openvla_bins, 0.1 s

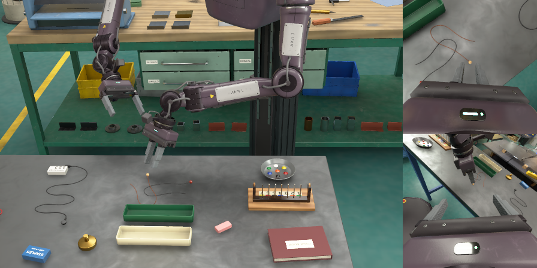R -252 -76 1656, 44 82 -38, -72 7 -69, 110. L -160 90 1557, -32 93 17, -71 -36 61, 26. Camera 959, -4 -84 -54

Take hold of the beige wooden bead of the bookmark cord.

128 128 128 128 128 128 255 126 134 128 128 128 128 60
